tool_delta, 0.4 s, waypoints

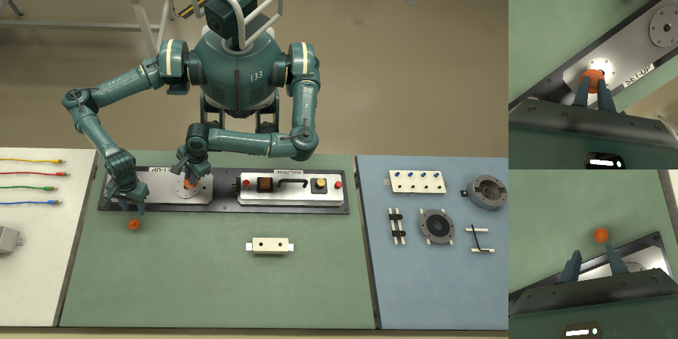R -359 989 320, -6 95 -31, -98 1 22, 46. L -183 967 421, -23 95 -20, -68 0 74, 16. Base. Camera 1099, 3 90 43, 100 -3 0

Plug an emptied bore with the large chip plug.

R501517526499500503500 L502521535499501503484 B500500500
